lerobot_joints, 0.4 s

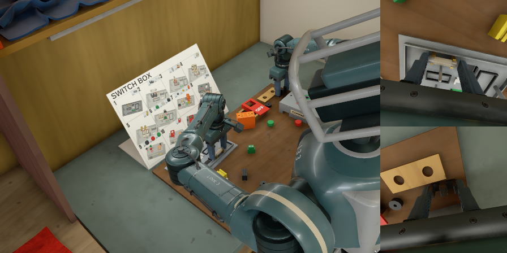R joints 89 50 -108 49 -78 76 1, 552 -491 34, 0 0 -100, -7 -100 0, 45. L joints 83 -2 -93 61 85 -84 69, 508 -61 40, 1 0 -100, -9 100 0, 53. Torso joints 395. Base. Camera -182 577 957, 61 -47 -64, -68 -72 -12
{"right_j1.pos": 89.4, "right_j2.pos": 50.4, "right_j3.pos": -108.1, "right_j4.pos": 48.8, "right_j5.pos": -77.8, "right_j6.pos": 76.0, "right_j7.pos": 0.9, "right_grip.pos": 41, "left_j1.pos": 82.8, "left_j2.pos": -2.1, "left_j3.pos": -92.9, "left_j4.pos": 61.0, "left_j5.pos": 84.6, "left_j6.pos": -84.0, "left_j7.pos": 68.6, "left_grip.pos": 48, "t1.pos": 394.7, "forward.pos": 0.0, "left.pos": 0.0, "turn_left.pos": 0.0}

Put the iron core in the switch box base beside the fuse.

{"right_j1.pos": 91.8, "right_j2.pos": 51.3, "right_j3.pos": -108.2, "right_j4.pos": 51.7, "right_j5.pos": -78.5, "right_j6.pos": 77.8, "right_j7.pos": 2.9, "right_grip.pos": 37, "left_j1.pos": 85.7, "left_j2.pos": -1.3, "left_j3.pos": -93.4, "left_j4.pos": 63.0, "left_j5.pos": 87.2, "left_j6.pos": -84.9, "left_j7.pos": 69.5, "left_grip.pos": 48, "t1.pos": 393.2, "forward.pos": -0.1, "left.pos": -0.3, "turn_left.pos": 0.0}
